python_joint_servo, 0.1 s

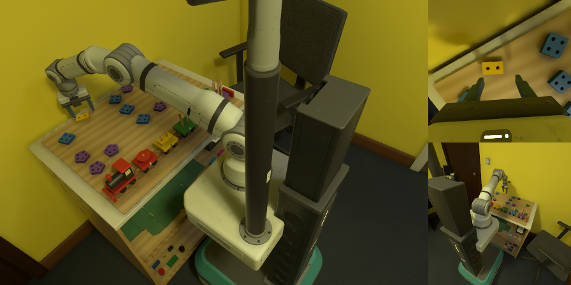R joints -12 64 50 -6 59 37, 808 134 826, 15 -7 -99, -39 -92 0, 69. Torso joints 444. Base. Camera -268 459 1620, 47 -48 -74, -77 -63 -9
arm.servo_j([-0.205, 1.112, 0.865, -0.109, 1.038, 0.654])
arm.gripper.move(0.069)
torso.move(0.444)
base.move(0.000, 0.000, 0.000)

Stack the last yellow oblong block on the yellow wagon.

arm.servo_j([-0.207, 1.224, 0.664, -0.114, 1.116, 0.675])
